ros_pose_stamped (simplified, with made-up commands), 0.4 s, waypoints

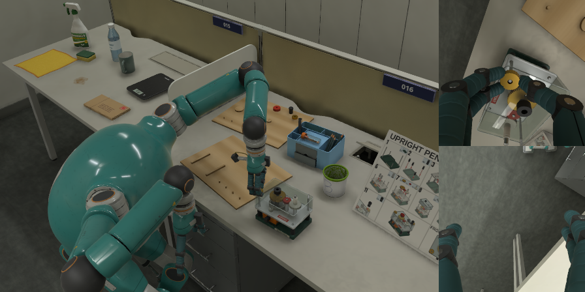R 343 -265 225, 0 0 -100, 0 100 0, 126, tips 0 -75 146, 12 74 147, -12 74 147. L 445 103 133, 5 -3 -100, 10 100 -2, 16, tips 0 17 145, 12 -16 146, -12 -17 146. Base. Camera 731 -1062 1196, -27 76 -59, 96 28 -7
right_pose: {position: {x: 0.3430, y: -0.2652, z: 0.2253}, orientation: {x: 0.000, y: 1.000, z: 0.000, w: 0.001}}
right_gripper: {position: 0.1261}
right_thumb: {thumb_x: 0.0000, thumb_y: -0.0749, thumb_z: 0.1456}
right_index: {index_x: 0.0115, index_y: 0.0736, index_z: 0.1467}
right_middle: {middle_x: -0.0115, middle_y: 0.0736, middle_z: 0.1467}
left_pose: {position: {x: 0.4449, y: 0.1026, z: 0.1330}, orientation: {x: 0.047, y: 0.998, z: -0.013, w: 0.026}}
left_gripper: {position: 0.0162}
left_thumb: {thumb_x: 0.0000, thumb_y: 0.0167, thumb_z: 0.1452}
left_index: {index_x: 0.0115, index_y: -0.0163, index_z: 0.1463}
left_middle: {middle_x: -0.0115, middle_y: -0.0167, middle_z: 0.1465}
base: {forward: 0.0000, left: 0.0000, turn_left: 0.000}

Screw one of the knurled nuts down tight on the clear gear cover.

right_pose: {position: {x: 0.3428, y: -0.2652, z: 0.2251}, orientation: {x: 0.000, y: 1.000, z: 0.000, w: 0.001}}
left_pose: {position: {x: 0.4455, y: 0.1022, z: 0.1328}, orientation: {x: 0.443, y: 0.896, z: -0.023, w: 0.026}}
left_gripper: {position: 0.0014}
left_thumb: {thumb_x: 0.0000, thumb_y: 0.0038, thumb_z: 0.1402}
left_index: {index_x: 0.0115, index_y: -0.0062, index_z: 0.1433}
left_middle: {middle_x: -0.0115, middle_y: -0.0056, middle_z: 0.1435}
